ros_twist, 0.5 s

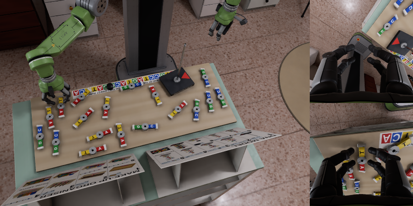R 413 -546 48, 4 1 -100, 6 100 1, 32, tips 18 -24 146, 18 24 146, -18 24 147, -18 -24 147. L 331 199 190, -4 -3 -100, 57 -82 0, 32, tips 18 24 146, 18 -24 146, -18 -24 146, -18 24 146. Base. Camera 1078 -366 1063, -46 19 -87, 27 96 6

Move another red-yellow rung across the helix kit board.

right_twist: {linear: {x: 0.001, y: 0.003, z: -0.039}, angular: {x: 0.00, y: 0.00, z: 0.00}}
right_gripper: {position: 0.032}
right_thumb: {thumb_x: 0.000, thumb_y: 0.000, thumb_z: 0.000}
right_index: {index_x: 0.000, index_y: 0.000, index_z: 0.000}
right_middle: {middle_x: 0.000, middle_y: 0.000, middle_z: 0.000}
right_ring: {ring_x: 0.000, ring_y: 0.000, ring_z: 0.000}
left_twist: {linear: {x: 0.000, y: 0.000, z: 0.000}, angular: {x: 0.00, y: 0.00, z: 0.00}}
left_gripper: {position: 0.032}
left_thumb: {thumb_x: 0.000, thumb_y: 0.000, thumb_z: 0.000}
left_index: {index_x: 0.000, index_y: 0.000, index_z: 0.000}
left_middle: {middle_x: 0.000, middle_y: 0.000, middle_z: 0.000}
left_ring: {ring_x: 0.000, ring_y: 0.000, ring_z: 0.000}
cmd_vel: {linear: {x: 0.000, y: 0.000}, angular: {z: 0.000}}
